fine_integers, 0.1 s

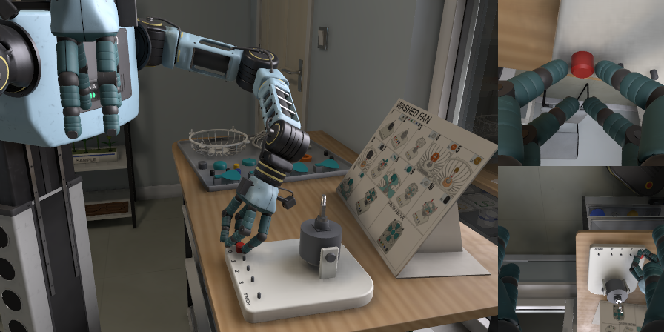R 342 -292 371, 0 0 -100, -57 82 0, 112, tips 19 -66 131, 19 66 131, -19 66 131, -19 -66 131. L 394 5 52, -34 -37 -86, 74 -67 0, 20, tips 18 19 130, 19 -18 130, -19 -9 131, -19 10 131. Base. Camera 673 -687 483, -32 88 -34, 94 34 1
34227,-29167,37097,9396,-29965,-59,11170,1858,-6587,13115,1857,6574,13120,-1857,6571,13121,-1857,-6571,13121,39448,460,5186,25986,11558,-7090,2043,1832,1872,13000,1857,-1791,13030,-1857,-920,13067,-1857,1000,13063,0,0,0

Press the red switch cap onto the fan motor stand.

34236,-29173,37078,9391,-29958,-41,11170,1858,-6583,13116,1857,6567,13123,-1857,6567,13123,-1857,-6567,13123,39473,441,5173,25988,11565,-7083,3194,1832,2472,13000,1857,-2091,13030,-1857,-2098,13077,-1857,2100,13073,-2,-4,-2
